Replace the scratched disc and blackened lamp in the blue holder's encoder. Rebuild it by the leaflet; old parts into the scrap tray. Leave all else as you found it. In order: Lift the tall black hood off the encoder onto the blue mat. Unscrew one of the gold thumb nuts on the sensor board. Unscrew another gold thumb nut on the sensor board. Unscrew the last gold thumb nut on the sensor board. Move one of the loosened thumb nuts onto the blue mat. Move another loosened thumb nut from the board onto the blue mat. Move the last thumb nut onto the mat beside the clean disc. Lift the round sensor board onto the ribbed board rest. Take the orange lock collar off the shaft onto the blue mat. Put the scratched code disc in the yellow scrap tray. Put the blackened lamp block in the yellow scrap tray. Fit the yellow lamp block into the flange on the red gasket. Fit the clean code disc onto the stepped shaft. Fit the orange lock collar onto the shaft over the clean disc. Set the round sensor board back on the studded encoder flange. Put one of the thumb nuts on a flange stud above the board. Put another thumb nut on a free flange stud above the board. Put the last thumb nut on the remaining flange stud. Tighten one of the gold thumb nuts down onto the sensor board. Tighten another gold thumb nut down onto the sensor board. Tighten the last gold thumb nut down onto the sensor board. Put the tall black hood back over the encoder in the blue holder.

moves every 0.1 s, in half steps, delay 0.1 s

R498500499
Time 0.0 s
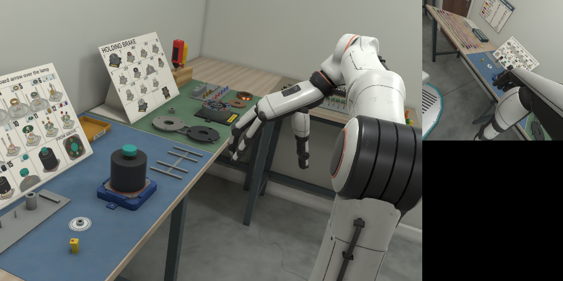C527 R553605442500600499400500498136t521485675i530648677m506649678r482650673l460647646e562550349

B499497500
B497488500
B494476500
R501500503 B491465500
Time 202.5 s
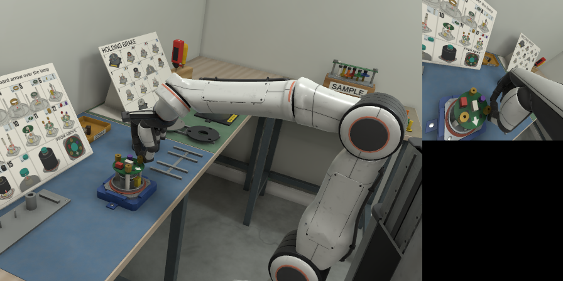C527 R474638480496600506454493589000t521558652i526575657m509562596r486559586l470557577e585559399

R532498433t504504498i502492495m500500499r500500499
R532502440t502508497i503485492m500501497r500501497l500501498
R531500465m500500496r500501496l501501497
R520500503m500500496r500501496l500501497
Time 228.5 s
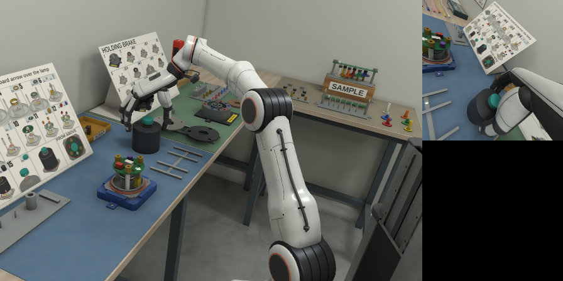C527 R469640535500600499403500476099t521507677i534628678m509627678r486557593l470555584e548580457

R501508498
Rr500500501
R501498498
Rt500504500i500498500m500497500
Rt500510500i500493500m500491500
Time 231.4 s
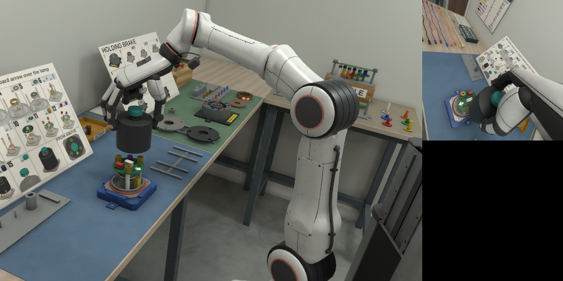C527 R468611477500600501403500477086t522514677i534622678m509621678r486560580l469560572e566559415

R500502443
hold
Rt502544492r499501499
hold
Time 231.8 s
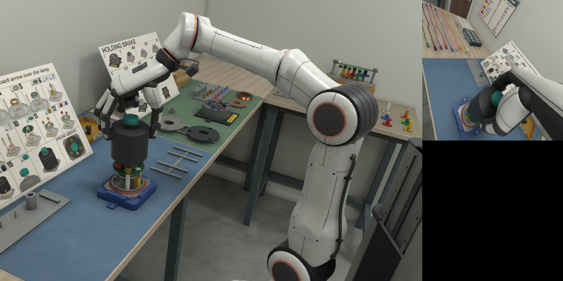C527 R468611467500600501403500476086t522514677i534622678m509621678r486560580l469560572e572558408

hold
hold
R503506499
R503514499
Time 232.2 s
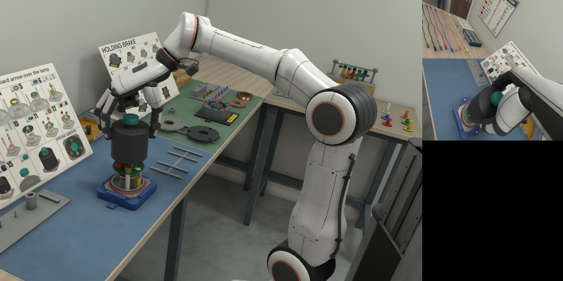C527 R468611468500600500403500476086t522514677i534622678m509621678r485561579l469560572e571558408

R502518501
R502518501
R501520498
R501520498
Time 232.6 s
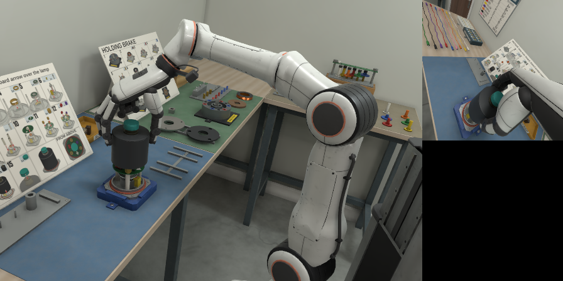C527 R468616468500600500403500476086t522514677i534622678m509621678r485561579l469560572e571558408

R501532498
R500546500
R500552500
R502548501
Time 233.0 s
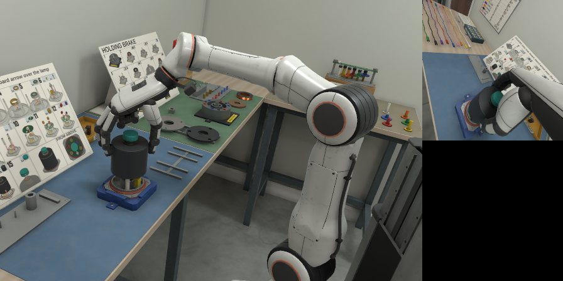C527 R468625468500600500403500476086t521514677i534622678m509621678r485561579l469560572e572558408

R503534499
R501522498
R501516498
R500514500
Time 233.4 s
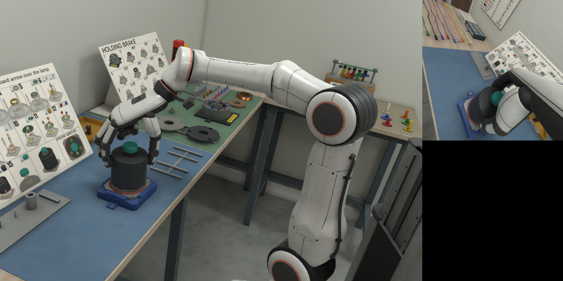C527 R468632468500600500403500476086t521514677i534622678m509621678r485561579l469560572e571558408

hold
hold
R503498499
hold
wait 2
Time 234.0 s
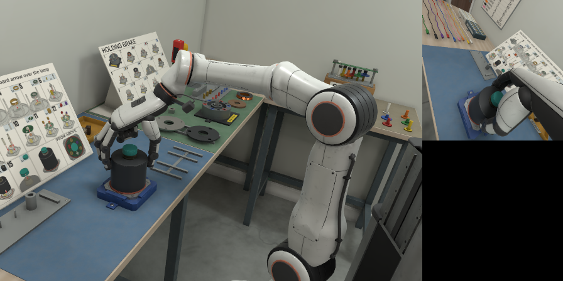C527 R468634468500600500403500476086t521514677i534622678m509621678r485561579l469560572e571558408

R501506498
R501512498
R500516500
R502522501
R502526501501500498500
